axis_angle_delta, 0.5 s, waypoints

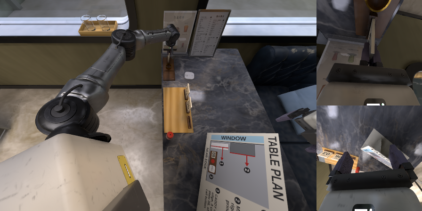R 599 -122 1080, 23 -2 -97, -7 -100 0, 94. L 625 617 846, 15 25 -96, -85 52 0, 5. Base. Camera 191 51 1413, 21 35 -91, 86 -51 0

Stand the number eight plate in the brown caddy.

right position: 0.0 0.0 0.0
left position: 0.1 0.0 -1.3; gripper: 0.0
